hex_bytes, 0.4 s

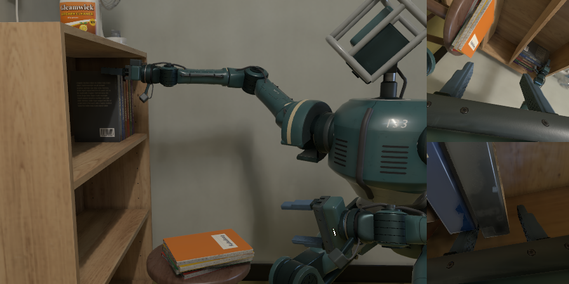R -359 -37 1316, -100 -9 5, -5 2 -100, 60. L 175 310 800, -73 20 66, -32 -95 -7, 76. Camera 528, 0 16 99, 100 0 0

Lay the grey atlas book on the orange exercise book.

8017FE80F800800800D07800800800800800800504
